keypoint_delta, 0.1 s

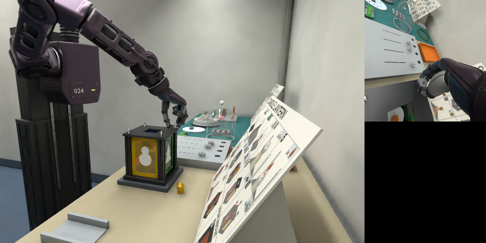R -24 152 706, 1 100 -2, 89 0 45, 17, tips 12 23 104, 20 53 105, 5 53 105, -8 34 48, -18 34 44. Base. Camera 287, 0 20 98, 100 -2 0

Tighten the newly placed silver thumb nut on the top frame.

R501500500510500511486500490t502514496i499493497m500492497r499501499l500501499 B500500500
